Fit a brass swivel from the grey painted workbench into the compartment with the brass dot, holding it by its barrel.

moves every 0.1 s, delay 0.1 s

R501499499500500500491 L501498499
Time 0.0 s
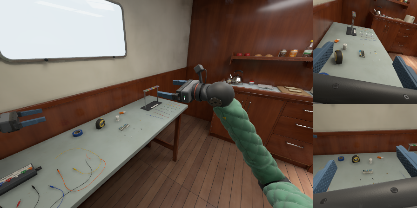C523 R512539382423507563560478577110e631633332 L363573380569507572572500431110e318617224

R498499502499501500500
R494500508498501499482
R486504518496503498500
R477510528493505497491
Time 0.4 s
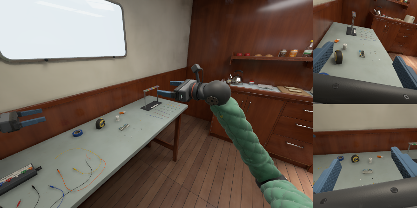C523 R510539385424510564561480576092e628633334 L363572380569507572572500431110e318617224

R472517533491507496500
R473524533490507496492
R474530531489507495500
R476534530489508495491
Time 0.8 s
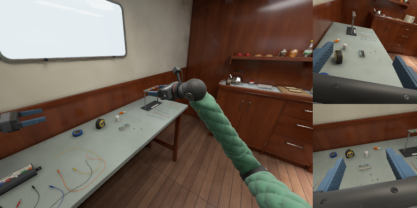C524 R497549400431524568567486573075e616631342 L363573380569507572572500431110e319617224

R477537528490508495500 L502498498
R478539527490507495491
R480541525490507496500
R480543523489508496491
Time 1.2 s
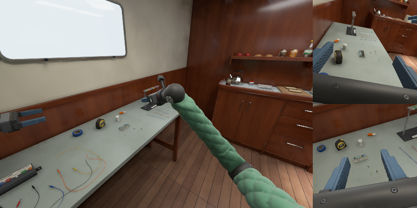C524 R486566413441540571574492566057e604633347 L364573380569507572572500431110e319617224

R482543522489508495500
R484544521490507495491
R485546519490507496500
R486546518490508496491
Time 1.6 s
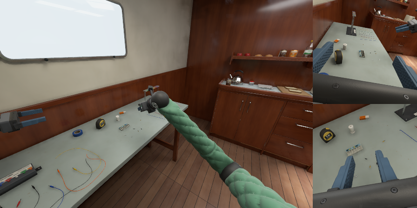C524 R478587423453555569581497558039e594636348 L364573380569507572572500431110e319617224

R486547518490508495500
R488548517489507495491e474509500
R489547514490507496500
R490547513490507496500e481504501 L501498498
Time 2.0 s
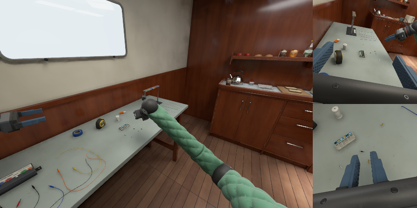C524 R472609431465569563587500549021e585640348 L364573380569507572572500431110e319616224

R492541511491506496500e492492507
R495534508493505496500e495491507
R498524505496504498500
R499515502497502499500 L501498499
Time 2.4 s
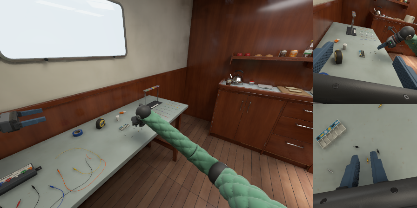C524 R468626436474578557591500541021e581639349 L364573380569507572572500431110e319616223

R500507501
hold
hold
hold
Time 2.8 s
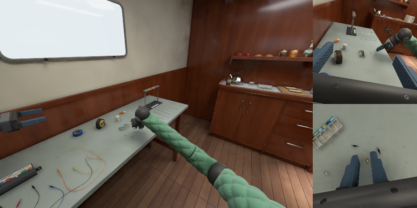C524 R468630437476579556592500540021e580640349 L364573380569507572572500431110e319616223

hold
hold
R502497499
hold
R502497499
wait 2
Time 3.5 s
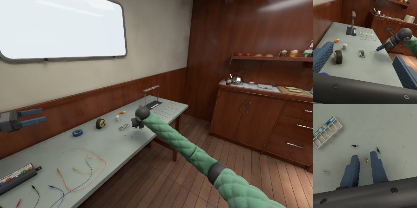C524 R468629437476579556592500540021e580640349 L364573380569507572572500431110e319616224

R500502500500500500494
R499507502
R499512503500501500500
R499513502
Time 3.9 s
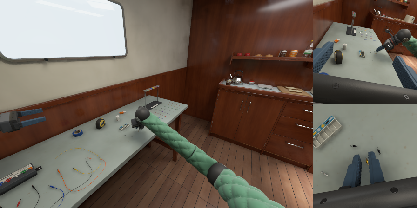C524 R468632438476579556592500540015e580640349 L364573380569507572572500431110e319616224

R499511501
R500508500500500501500
R501505499
R502503499
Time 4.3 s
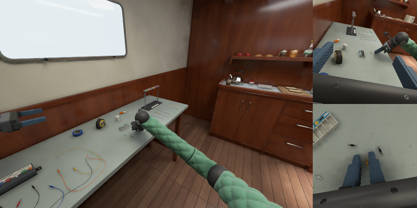C524 R467637438476579556592500539015e580642347 L364573380569507572572500431110e319616223

hold
hold
R501499499500500500485
hold
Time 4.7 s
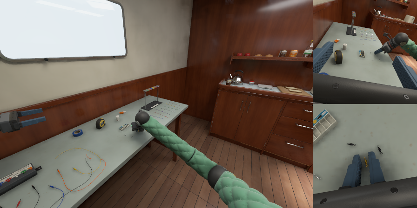C524 R467638438476579556592500539015e580642347 L364573380569507572572500431110e319616223

hold
hold
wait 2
R500494500500499500500
R498489501500498500500
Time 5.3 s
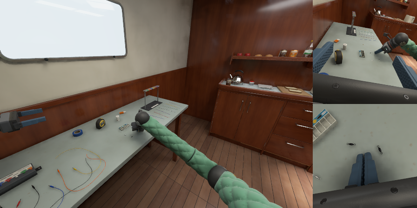C524 R467638438476579556592500540002e580642347 L364573380569507572572500431110e319616224

R493483503500494500500
R486480505500489500500
R478482508500485501500
R472488511500483501500
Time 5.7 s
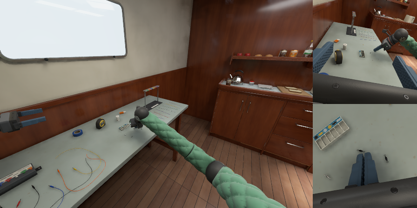C524 R462631440469579552586500551002e578638350 L364572380569507572572500431110e319616224

R470493513501483501500
R469497513501483501500
R471502511500484500500e473491507
R475505510500486500500
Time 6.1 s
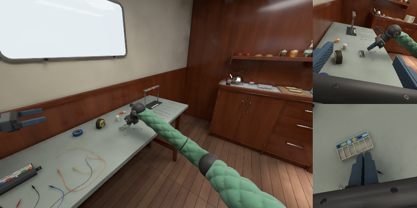C524 R448630446456579543570500571002e571632355 L364573380569507572572500431110e319616223

R481508507501489501500
R487509505501491501500
R493508502
R498505501
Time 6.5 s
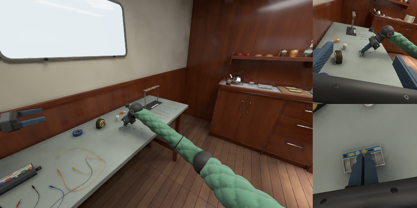C524 R440634449450579536558500581002e564630356 L364572380569507572572500431110e319616223

R500502500500500500500
R501500499
hold
hold
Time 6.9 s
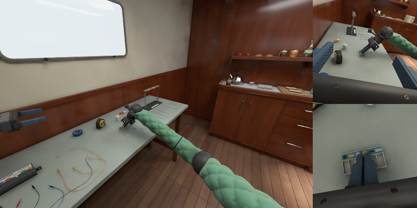C524 R440635449450579536558500581002e563630356 L364572380569507572572500431110e319616223

R502497499
R502497498500500500510
R502498498500500500509
hold
hold
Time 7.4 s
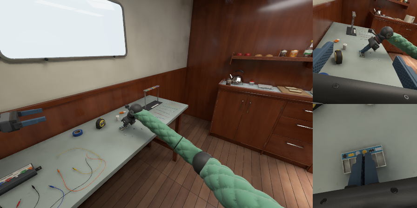C524 R440635449450579535558500581012e564630356 L364572380569507572572500431110e319616223

R501497499
R501492499
R502484499500500500524
R506473496
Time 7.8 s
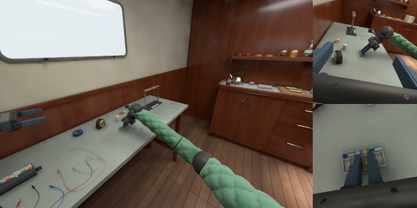C524 R440634449450579535558500581011e564630356 L364572380569507572572500431110e319616223

R510465493500500500540
R515463490500500500540
R516467487500500500521
R515475490e505496501
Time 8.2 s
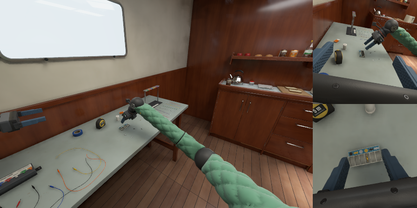C524 R444621447450579536558500581068e567625359 L364572380569507572572500431110e319616223

R510485493
R505493496
hold
hold
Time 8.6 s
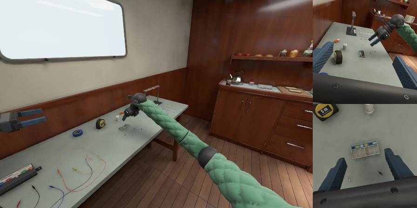C524 R448614444450579536558500581070e570624359 L364573380569507572572500431110e319617223

hold
hold
hold
hold
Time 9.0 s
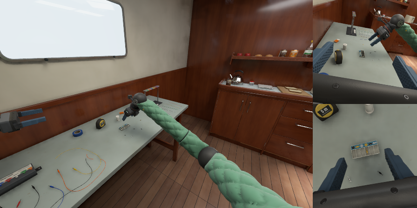C524 R448614444450579536558500581070e570624359 L364573380569507572572500431110e319616223

hold
hold
hold
hold
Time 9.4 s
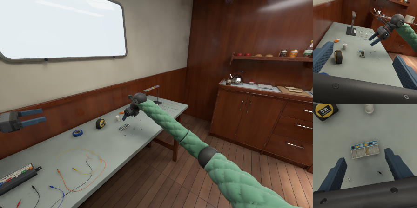C524 R448614444450579536558500581070e570624359 L364573380569507572572500431110e319616223

done
